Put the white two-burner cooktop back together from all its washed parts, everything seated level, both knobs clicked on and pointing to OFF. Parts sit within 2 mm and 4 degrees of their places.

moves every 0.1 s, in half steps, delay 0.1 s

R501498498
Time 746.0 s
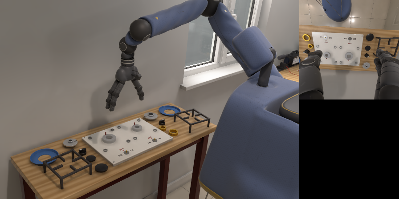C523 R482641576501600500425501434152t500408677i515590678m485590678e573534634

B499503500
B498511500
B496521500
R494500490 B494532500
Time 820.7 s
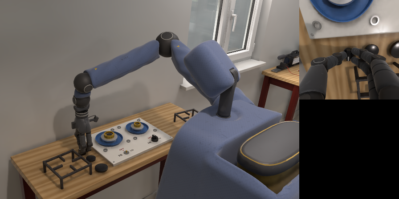C523 R430705571500600500556500417012t500482676i515516678m485517678e526579606

R499488497
R501470498500502500500t500505498i500496499
R508452498500508500500t500506498i500495499m500495498
R527436496500528500500e531466505
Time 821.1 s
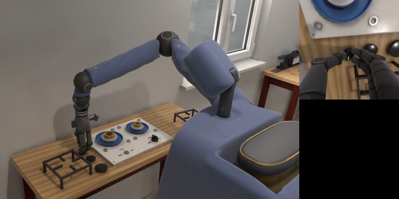C523 R430703571500600500555500417012t500482676i515516678m485517678e527577606

R549430497500546500500t500508497i500494498m500493498e548468516
R567442497500556500500e559484529
R576458497498562499500e564476525
R579476497499564497500t500510496i500493497m500492496e561468517
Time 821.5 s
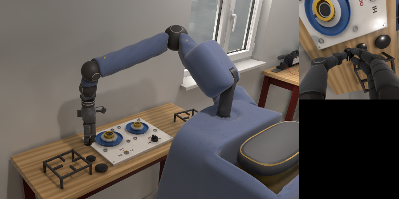C523 R440689571499600500528501404012t500482676i515515678m485517678e538570610

R580486495499566497500e560484523
R581494493498566499500t500511496i500492497m500490496e561504530
R582498496498564499500t500512495i500491496
R583500497498564499500e564514532
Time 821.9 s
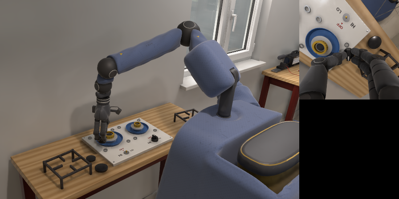C523 R460686570499600500474500404011t500482676i515515678m485517678e555567616

R586502496498564499500t500513494i500490496m500488495e564486516
R589508495499558497500t500512495i500491497m500489496e566482512
R584514495499550497500t500508497i500494498m500492497e562504520
R559528495498534499500i500497499m500493497e542524523
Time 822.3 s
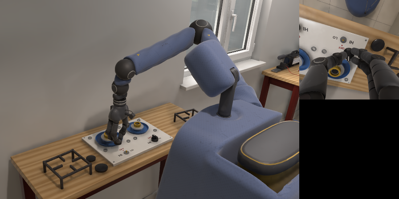C523 R479688570499600501434500425010t500483676i515512677m485517678e569565620

R529532497498516499500
R508526498t500509497i500496499m500491497
R499512497
R500504496t500510496i500494498m500490496
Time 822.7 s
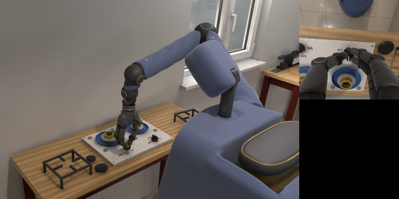C523 R485694570500600500426500433010t500483676i515513677m485517678e571569622

R502500496t500511495i500493497m500489496
R501500498
Rt500513495i500492497m500488496
hold
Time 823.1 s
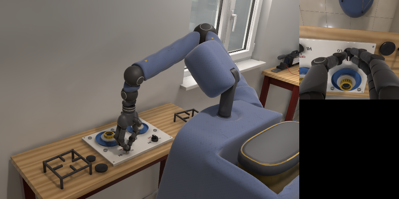C523 R485695570500600500426500433010t500483676i515512677m485517678e571569623

Rt500514494i500491497m500486495
hold
Rt500516493i500490496m500485494
hold
R499496497499504497500t500517492i500489495m500484493
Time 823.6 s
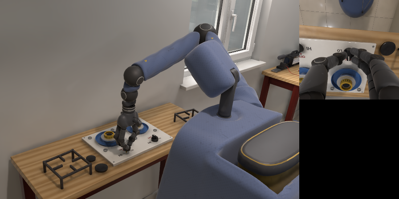C523 R485695570500600500426500433009t500483676i515512677m485517679e571570623

R496496498497506494500
R496496500495508493500
R496496500495508493500
R498496499
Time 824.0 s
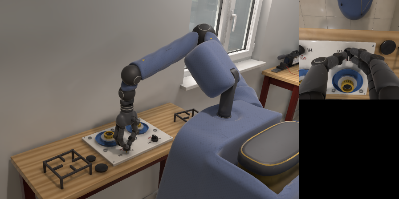C523 R484694570505600496423501437009t500483676i515512677m485517679e569570622

R498496499501504498500
hold
hold
hold
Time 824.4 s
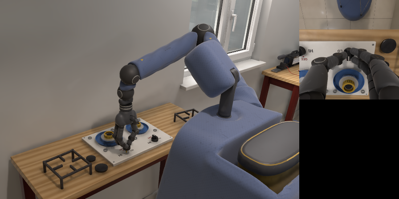C523 R484694571505600496421502438009t500483676i515512677m485517679e569570622

R501506498500502500500
R500514500500504500500
R500516500
R499514497
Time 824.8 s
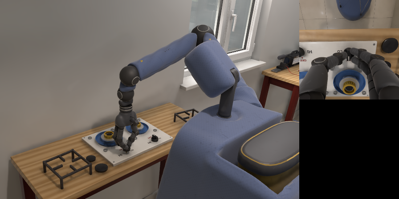C523 R484696571505600496420502439009t500483676i515512677m485517679e568571623

R500512496
R499512497
R499514497e498508504
R501518498
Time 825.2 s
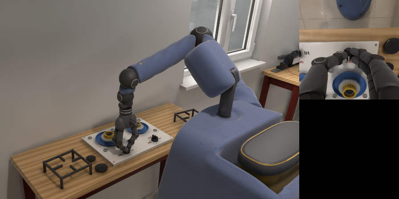C523 R484700571505600496420502439009t500483676i515511676m485518679e567574623

R502522496
R502524496
R501516498
R501506498
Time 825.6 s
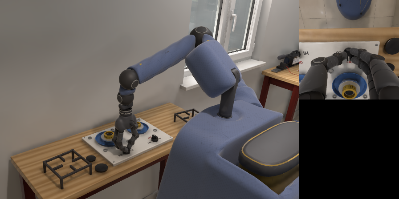C523 R484700571505600497420502440009t500483675i515511676m485518678e567574623

R501498498
R502492496
R502490496
hold
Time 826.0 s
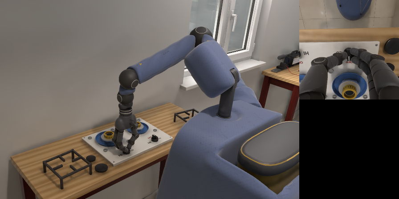C523 R484700571505600496420502440009t500484675i515512676m485518679e567574623

hold
Rt500509497i500494498m500491497
R499492497t500499500i500499500m500500499
Rt500498500i500501500m500502500
R499494497t500497500i500502500m500503500
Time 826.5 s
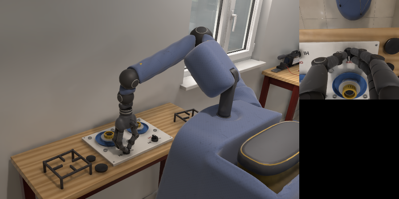C523 R484699571505600496420502440011t500482676i515513677m485518678e567573623

Rt500497499i500504499m500505500
R499496497t500492500i500510500m500508500
R497478494500498500500t500484501i500519501m500515500
R490458485500490500500t500477501i500525501m500521500e501474489
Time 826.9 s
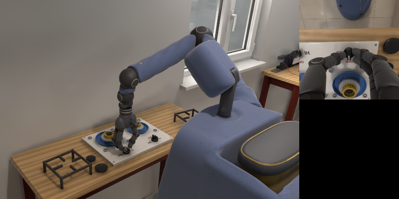C523 R484699571505600496421502439024t500476676i515520677m485525678e567573623

R473456465501470503500t500477501i500525501m500521500e476466478
R456466442502452505500t500485500e452472472
R444480434502440505500e438476467
R446490435502436505500e436482466
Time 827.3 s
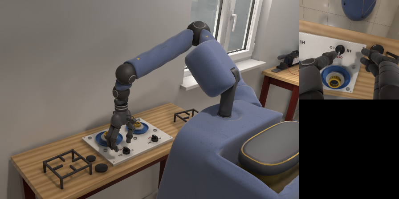C523 R477691563503600498439500421073t500452677i515546678m485547679e562567619

R450496437502434505500t500499500e438486467
R450500437502434505500e436490466
R446506435502438505500e431496463
R446512435501444503500e431502463
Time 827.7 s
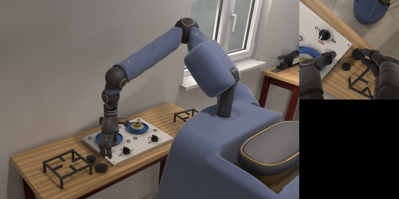C523 R463691548500600500490500400075t500450677i515548678m485548678e543562608

R464524453500464500500
R479530475500484500500
R494522490
R499510497
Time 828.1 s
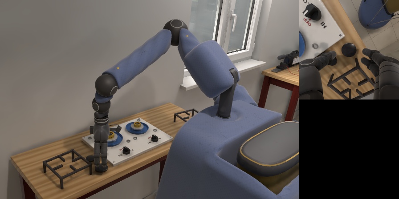C523 R458696541501600500508500400075t500450677i515548678m485548678e534564604

R501504498
hold
R500500496
hold
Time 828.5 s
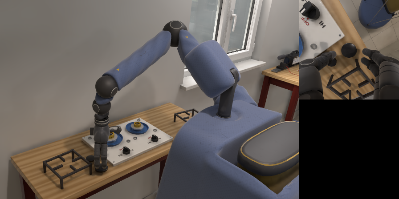C523 R458697541500600500507500400075t500450677i515548678m485548678e533565604

hold
hold
R499512497
R498526499
R498536499
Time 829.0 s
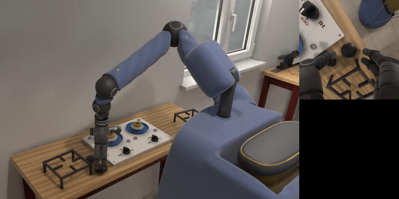C523 R458699541500600500507500400075t500450677i515548678m485548678e532568605

R499536497
R500530496e489520503
R499524497
R499512497
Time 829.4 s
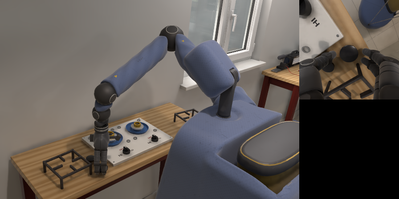C523 R458707541500600500507500400075t500450677i515548678m485548678e530572605

R501502498
hold
hold
Rt500504500i500496500m500496500
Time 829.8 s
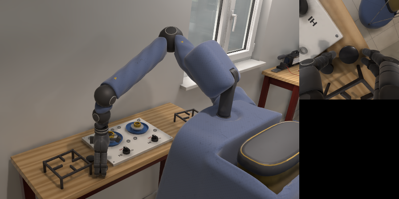C523 R458708542500600500507500400075t500450677i515548678m485548678e530572606

Rt500512500i500488500m500488500
Rt500512500i500488500
Rt500512500i500488500m500488500
Rt500499500i500488500m500487500
Rt500502499i500498499m500498499
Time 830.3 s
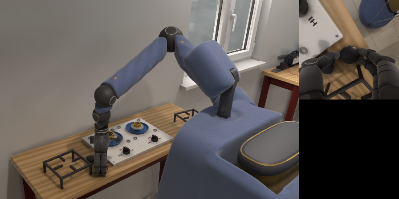C523 R458708542500600500507500400053t500461677i515537678m485537679e530572606

Rt500510497i500496498m500496498
Rt500518496i500494498m500494498
Rt500518496i500490498m500491498
Ri500489498m500489498
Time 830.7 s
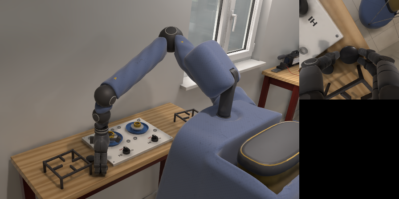C523 R458708542500600500507500400051t500463676i515536678m485536678e530572606

R499496497
R499492497
R499486497
R501468498
R502450501
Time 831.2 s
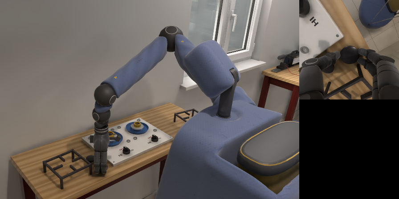C523 R458706542500600500507500400051t500463676i515536678m485536678e530572606

R500424516e538454500
R502408535e554444501
R501410566e569450512
R502430594e570470522
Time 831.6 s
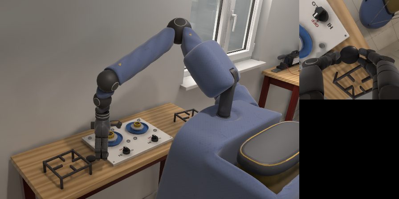C523 R458688550500600500507500400051t500463676i515536678m485536678e542560606

R502454615e567486527
R503476622e560498528
R503492622e549508526
R503500622e541512524
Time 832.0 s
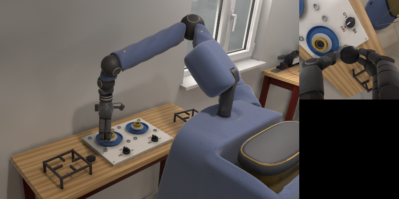C523 R459682573500600499507499400051t500463676i515536678m485536678e553558610

R503508613e532516521
R502516598e522518518
R502526564
R502532530
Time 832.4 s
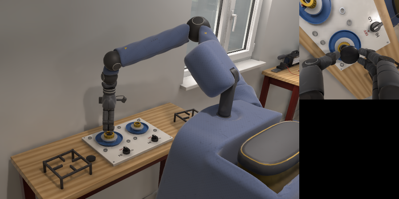C523 R460685596500600499507499400051t500463676i515536678m485536678e561561615

R499522506
R499512497
R500504496
R500500496502500501500
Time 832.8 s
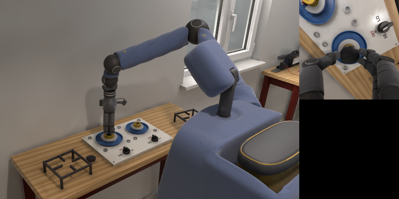C523 R460690599500600499507499400051t500463676i515536678m485536678e560564617

R499498497
hold
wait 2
R499506497
R501516498
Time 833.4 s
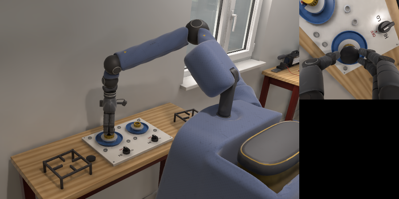C523 R460691599500600500507500400051t500463676i515536678m485536678e560565617

R501518498
R499514497
R499508497
hold
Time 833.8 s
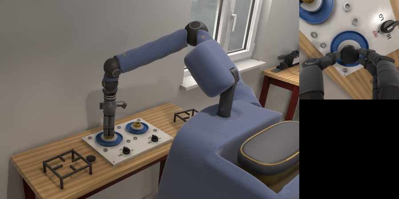C523 R460695599500600500507500400051t500463676i515536678m485536678e559567618

hold
hold
R499498497t500507499i500494499m500494499
R499500497t500499500i500499500m500499500
Rt500499500i500502500m500502500
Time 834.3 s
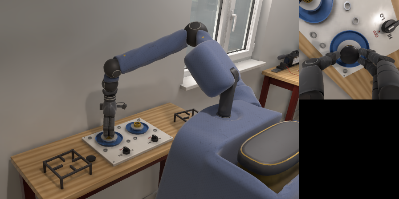C523 R460695599500600500507500400051t500463676i515536678m485537678e559567618

Rt500498500i500503500m500503500
Rt500497500i500504500m500504500
Rt500493500i500508500m500508500
Rt500491500i500509500m500508500
Rt500494500
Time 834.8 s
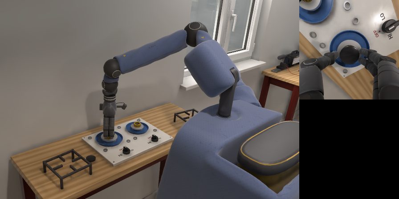C523 R460696599500600500507500400065t500456677i515543678m485543678e559567618

Rt500497500i500503500
hold
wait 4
R499486493
R497466485
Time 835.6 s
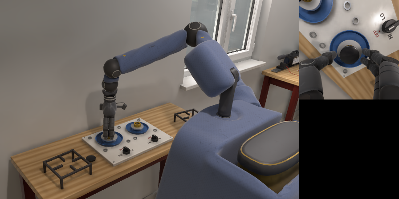C523 R460696599500600500507500400073t500451677i515547678m485547678e559567618

R484458458500490500500e484474480
R467470417500476500500e455474469
R455484388501462498500e432482462
R451494374501450498500e422486456
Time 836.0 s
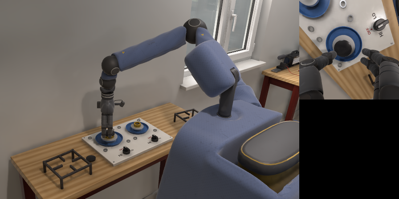C523 R456689590500600500515500401073t500451677i515547678m485547678e555562614

R452504377500448500500e422492454
R454512382499452502500e422498454
R467524410499466502500
R484538453500482500500
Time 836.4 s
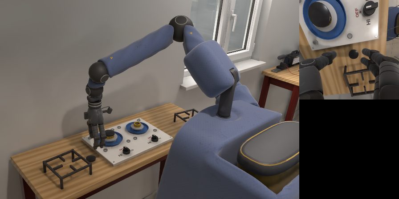C523 R445690564500600500550500414073t500451677i515547678m485547678e537559603

R495538484
R499522497
R501508498499500502500
hold
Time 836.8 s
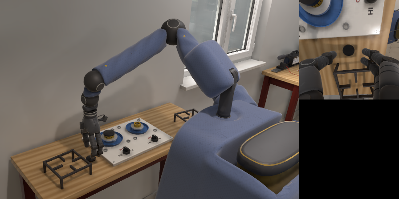C523 R443698558500600500557500418073t500451677i515547678m485547678e531563602

R500498496
hold
hold
hold
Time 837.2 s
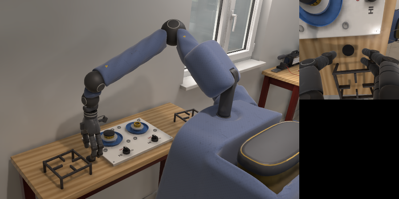C523 R443698558500600500557500418073t500451677i515547678m485547678e531563602

R501498498
hold
R501498498
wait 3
R498512499t500505500i500495500m500495500
R496526503
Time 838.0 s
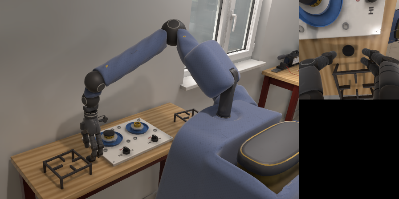C523 R443698558500600500557500418073t500451677i515547678m485547678e531564602

R497534501t500501500i500499500m500499500
R498534499t500504500i500497500m500497500
R501532498t500501500i500499500m500499500e489520503
R500524496t500506499i500495499m500495499
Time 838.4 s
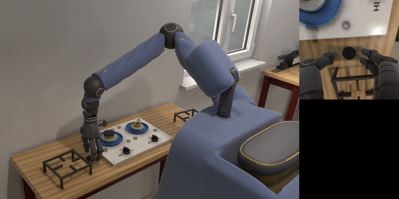C523 R443705559500600500557500418066t500455677i515544678m485543678e529568603

R500510496t500501500i500499500m500499500
Rt500499500
hold
R499502497t500499500
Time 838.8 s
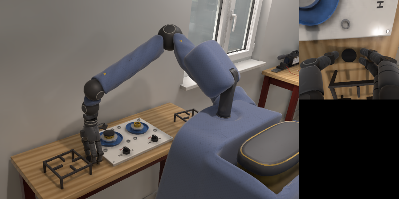C523 R443708559500600500557500418061t500457676i515541678m485541678e528570603

Rt500504500i500496500m500496500
Rt500512500i500488500m500488500
Rt500512500
Rt500512500i500488500m500488500
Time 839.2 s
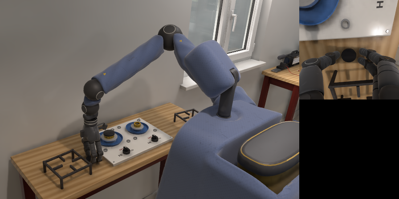C523 R443708559500600500557500418048t500465677i515535678m485535678e528570603

Rt500499500i500489500m500488500
Ri500493500m500500499
Rt500507498i500498499m500497499
Rt500516496i500498498m500496498
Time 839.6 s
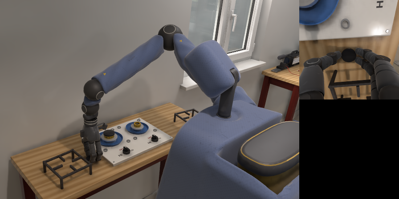C523 R443708559500600500557500418039t500466677i515527678m485529678e528570603

Rt500519495i500494498m500490498
R501500498i500492498m500489497
R502498496t500514496i500491498m500488497
R502494496i500490498
R499488497
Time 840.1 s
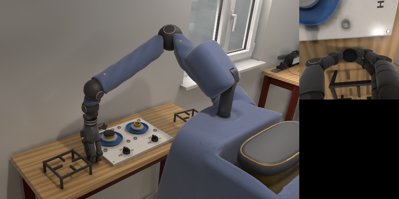C523 R443708559500600500557500418037t500470676i515529678m485530678e528570604

R501468498
R504446502
R512420516500504500500
R526404532500506500500e558446506
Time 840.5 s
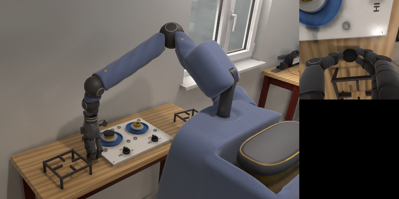C523 R443702559500600500557500418037t500470676i515529678m485530678e531566603

R545410560500508500500e581450518
R559430581501510498500e591466528
R571456597499510497500e597484536
R573476602499512497500e596492537
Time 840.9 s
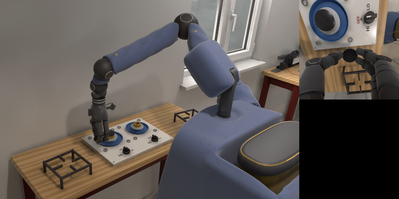C523 R454683574499600500551501414037t500470676i515529678m485530678e554555609

R573490602500512500500e591502537
R574494603503512499500e591508537
R576496604501512498500e590512532
R576498604501510498500e585512527
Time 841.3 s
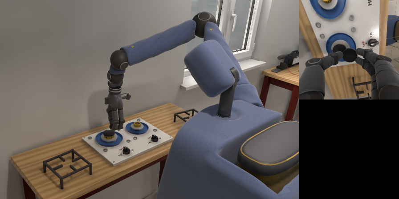C523 R469682594499600500545500411037t500470676i515529678m485530678e569555615

R576500604503510499500e584514525
R572502599503510499500e577516521
R569510596501510498500e569522519
R561518585501508498500e557540526
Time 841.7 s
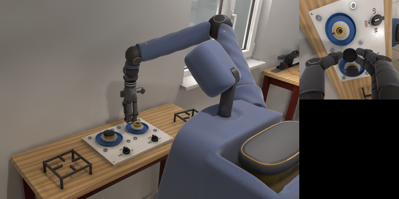C523 R485682617499600500538500407037t500470676i515529678m485530678e589558620

R541528556e539556532
R519536524
R504526505
R499510497
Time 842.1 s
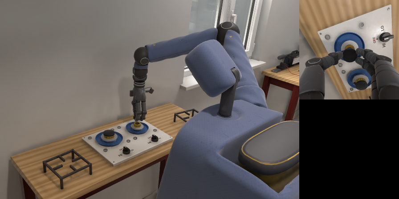C523 R495689631500600499534499406037t500470676i515529678m485530678e598567625

R497502496
R500500496
hold
R501498498
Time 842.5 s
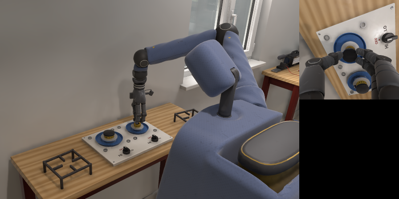C523 R495691631500600500534500406037t500470676i515529678m485530678e598568626

hold
hold
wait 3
R497496496
hold
